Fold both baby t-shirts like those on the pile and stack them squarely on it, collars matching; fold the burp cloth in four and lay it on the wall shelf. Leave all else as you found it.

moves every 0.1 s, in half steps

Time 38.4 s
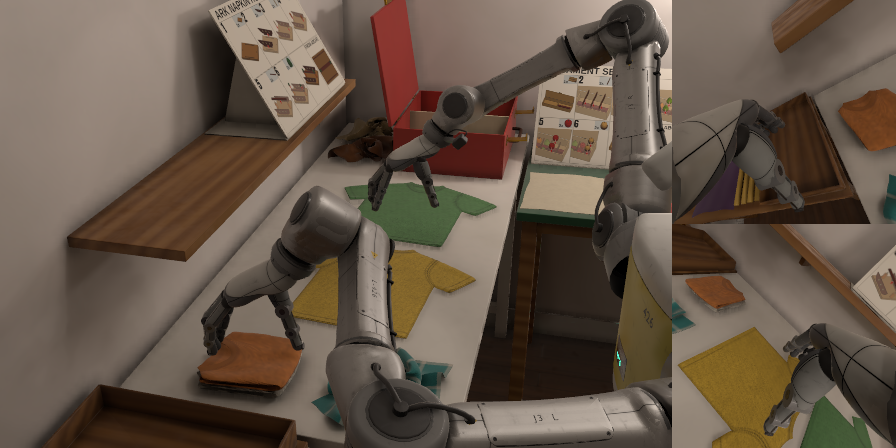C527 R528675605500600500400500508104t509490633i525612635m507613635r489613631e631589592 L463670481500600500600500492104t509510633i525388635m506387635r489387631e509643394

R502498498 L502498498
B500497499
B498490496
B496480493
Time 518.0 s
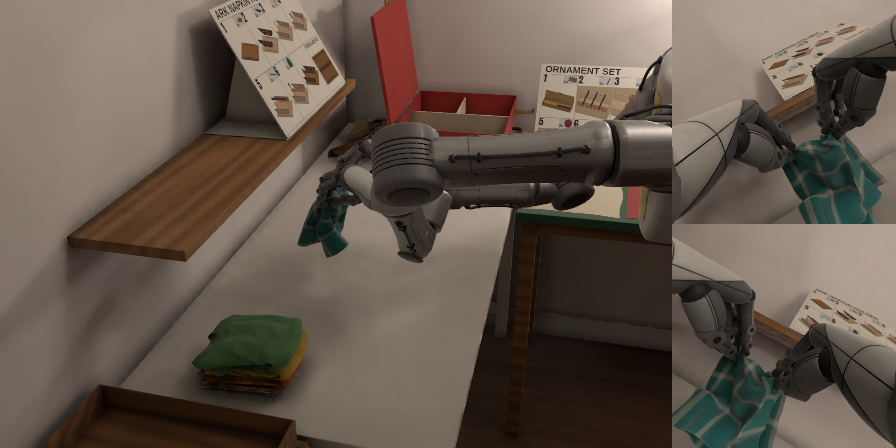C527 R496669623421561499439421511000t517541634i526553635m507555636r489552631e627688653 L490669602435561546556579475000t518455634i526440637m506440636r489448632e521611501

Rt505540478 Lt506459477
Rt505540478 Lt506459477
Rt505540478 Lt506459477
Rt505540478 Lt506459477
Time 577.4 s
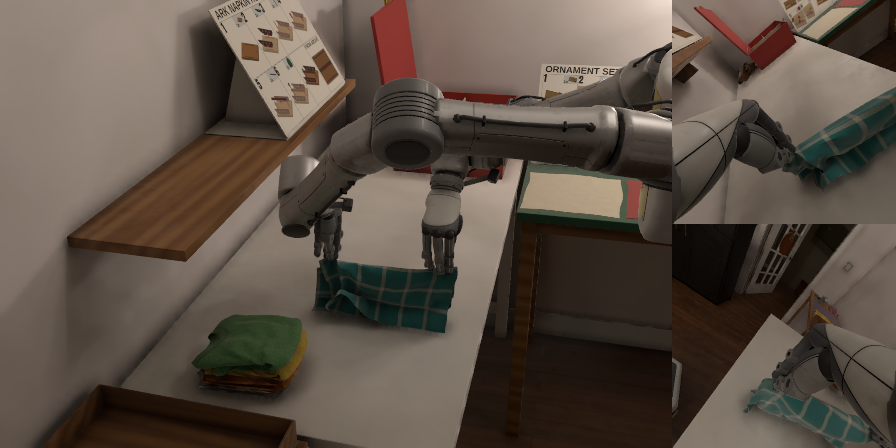C527 R544692567498600493467492406000t517539635i525551635m509555637r489551631e603655668 L489692585500600499473499404000t518455634i525445635m508446637r489449632e522596504

R518524545493500503500t506544477 L518522545493498503500t505460477
R518524545493500503500t506544477 L517522547493498503500t505460477e501528549
R518526545492500503500t506544477 L516524545493498503500t505460477e503530551
R516528545492500503500t506544477 L518528543494498501500t505460477e506526555
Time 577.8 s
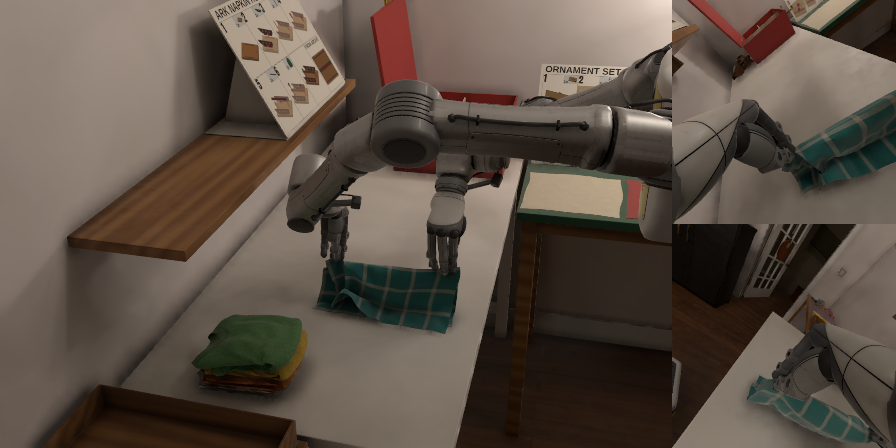C527 R548698578495599486467485407000t517539635i525551635m509555637r489551631e613658675 L492698595498600494475493403000t518455634i525445635m508446637r489449632e523599513

R516530543492500503500t506544477 L518528543493498503500t505460477e508524556
R516530543492500503500t506544477 L516528543493496503500t505460477e508530554
R516530543492500503500t506544477 L516530541492496503500t505460477e511534552
R514528542492502503500t506544477 L516528541492498503500t505460477e512538554
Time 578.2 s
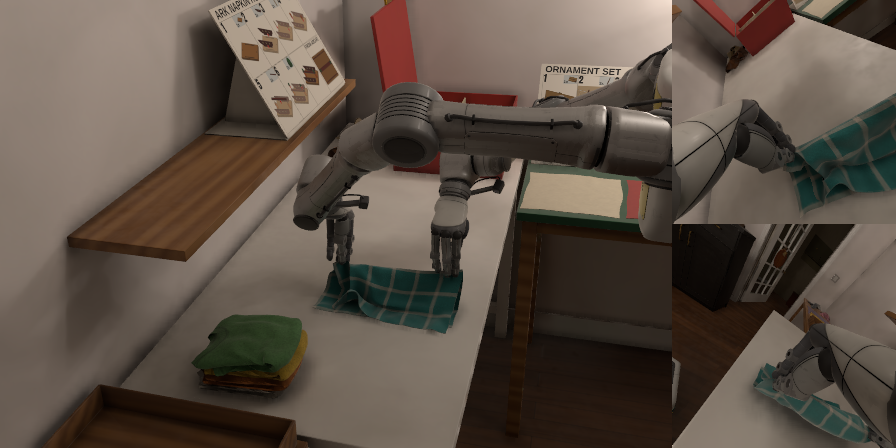C527 R551705587493598480468479408000t517539635i525551635m509555637r489551631e624659681 L495704604497599488477488403000t518455634i525445635m508446637r489449632e524604524

R514530542492500503500t506544477 L514528542492498503500t505461477e514542555
R516530543492500503500t506544477e537494522 L514528542492496503500t505461477e516542555
R516528543490500503500t506544477 L516528543492496503500t505461478e520544555
R516528543490500503500t506544477 L516526543492498503500t505461478e525546554
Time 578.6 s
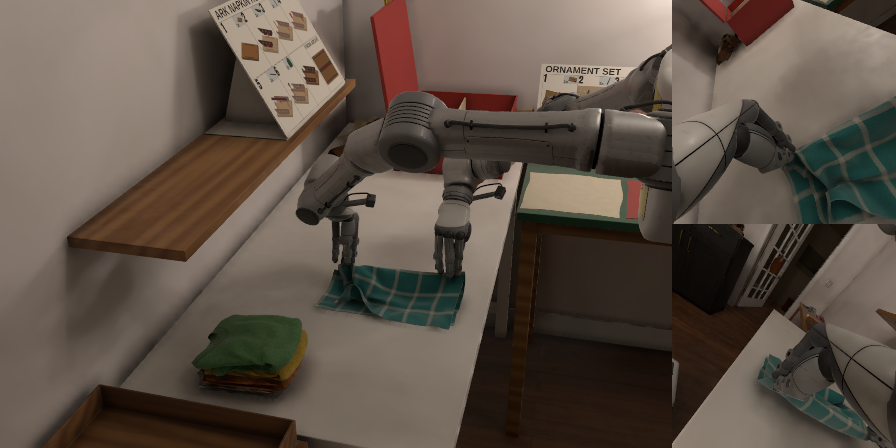C527 R553711596491596473468472410000t517539635i525551635m509555637r489551631e633659685 L497711613497598481479481404000t518455634i525445635m508446637r489449632e528611535

R516528541490500503500t506544477 L516528543492498503500t505461478e528552555
R516528541492500503500t506544477 L516528543492496503500t505461478e531560553
R514530540493500503500t506544477 L516528541493496503500t505461478e531566549
R513530536494500501500t506544477 L513526534493498503500t505461478e534568543
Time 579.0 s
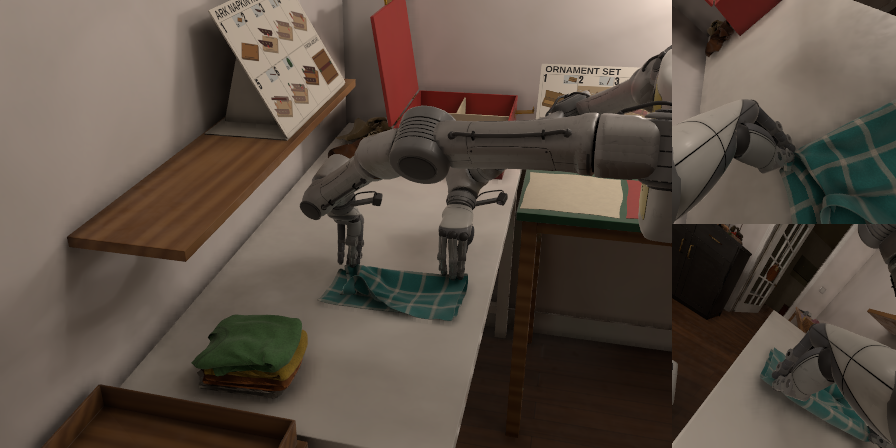C527 R556717604488594467469465412000t517539635i525551635m509555637r489551631e640660688 L500717622496597475482475405000t518454634i525444635m508446637r489449632e533621545

R510522526496500501500t506544477 L510518526t505461478
R508514515t506544477 L508514515498500502500t505461478
R503506505500500500500t506544477i493478488 Lt505461478
Rt506544477 L504500499t505461478
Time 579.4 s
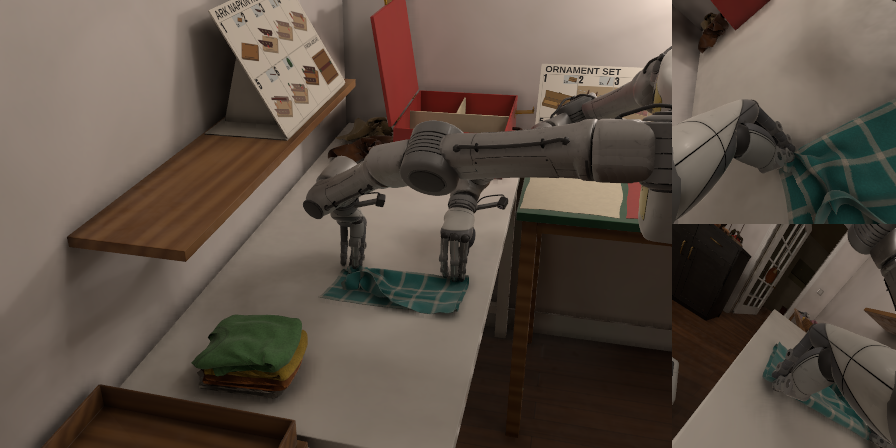C527 R558721609488593465469463412000t517539635i525551635m509555637r489551631e644661688 L502721626495596473482472406000t518454634i525444635m508446637r489449632e537628550

R500498498500500500500t506544477 Lt505461478
Rt506544477 Lt505461478
Rt506544477 Lt505461478
Rt506544477 Lt505461478
Rt506544477 Lt505461478
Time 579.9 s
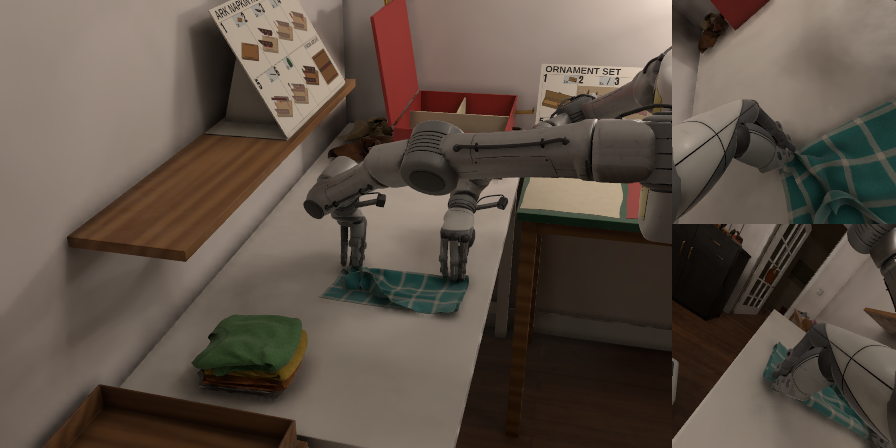C527 R558721609488593465469463413000t517539635i525551635m509555637r489551631e644661688 L502721626495596473482472406000t518454634i525444635m508446637r489449632e537628550

Rt506544477 L503496494t505461478
Rt506544477 Lt505461478
Rt506544477 L503498494t505461478
Rt506544477 Lt505461478
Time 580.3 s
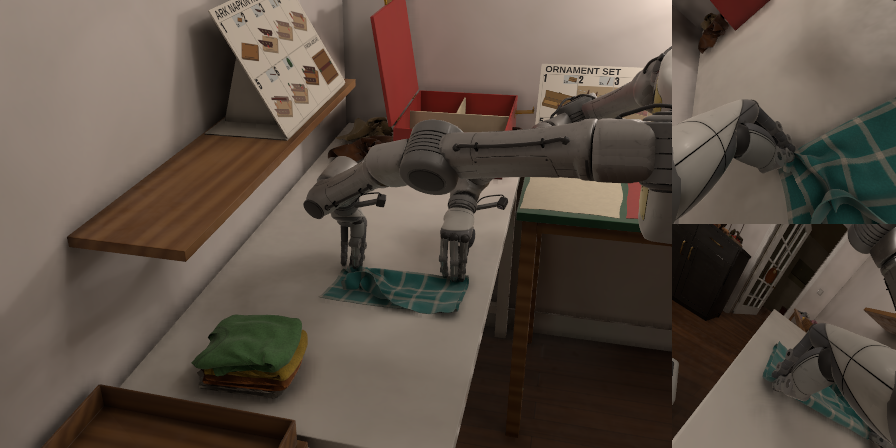C527 R558721609488593465469463413000t517539635i525551635m509555637r489551631e644661688 L502720626495596473482472406000t518454634i525444635m508446637r489449632e537628550

Rt506544477 Lt505461478
Rt506544477 Lt505461478
Rt506544477 Lt505461478
Rt506544477 Lt505461478
Rt506544477 Lt505461478
Rt506544477 Lt505461478
Rt506544477 Lt505461478
Rt506544477 Lt505461478
Rt506544477 Lt505461478
Rt506544477 Lt505461478
Rt506544477 Lt505461478
Rt506544477 Lt505461478
Rt506544477 Lt505461478
Rt506544477 Lt505461478
Rt506544477 Lt505461478
Rt506544477 Lt505461478
Rt506543477m496484491 L503496496t505462478i494523488m497515491
R502498498t504531485i496489494m497493494r500506501 L503496496502500500500t503474486i497513493m498507494r500494500
R502496500502500500500t500506496i500509500m499509498r500516501 L502494498t499501498i499493500m499490498r500486501
R502494502504500499500t498487499i501522501m499519499r500523500 L504494501504500501500t497520501i499480501m500483500r500474502e503518496
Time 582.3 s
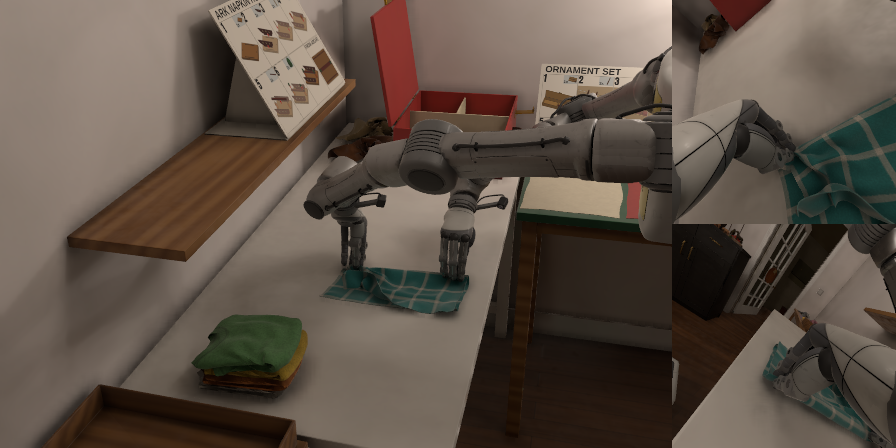C527 R558721609488593465469463412000t517541634i523556635m507557635r489558632e644661688 L502720626495596473482473405000t518453633i526442635m507442636r489442632e537627550

R502494502t497482501i501521501m499517500r500516499 L504494501504500499500t496524501i499480500m499479500r500482500
R502494502504500499500t497481502i500518500m499515500r500510499 L502494498i499485500m500485500r500489498
R504494501t499493500i500507499m500506500r500505500 L504494499504500499500t499508500i500495499m500494499
R504492503t500499500 L506494499t500501500
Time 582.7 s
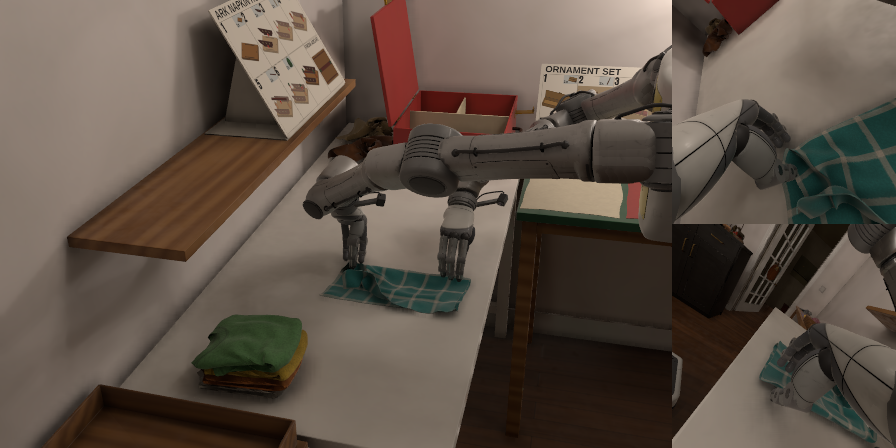C527 R558720610489594467469466411037t514524634i525578635m506577635r489576631e643659689 L502720627496597476482476405038t514476634i525422635m507422635r489423631e536628548

R502494500504500499500i500499500 L504494499504500501500i500501500r500499500
R502494500 L504494501
R502494500504500499500 L504494501504500501500
R504494503 L504494499504500499500
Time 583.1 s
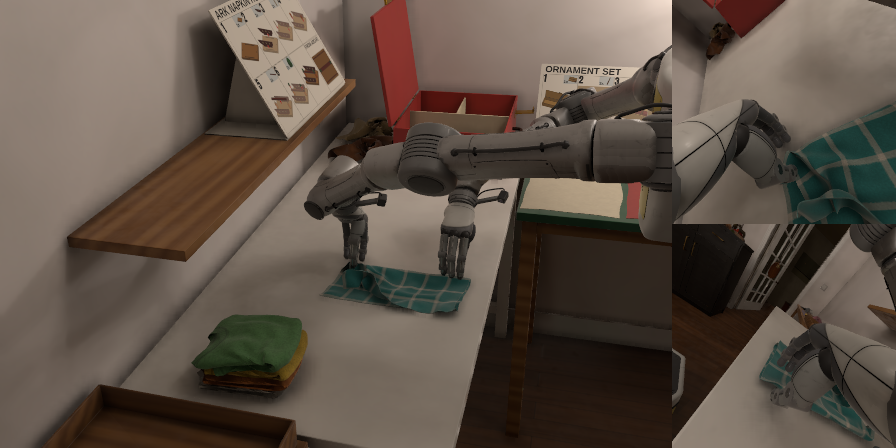C527 R558719611489595470468468411036t514524634i525577635m506577635r489577632e643658690 L502719628496597478482478404037t514476634i525423635m507423635r489423631e535628547

R502494502 L502494498
R502496500502500500500
hold
L503496496
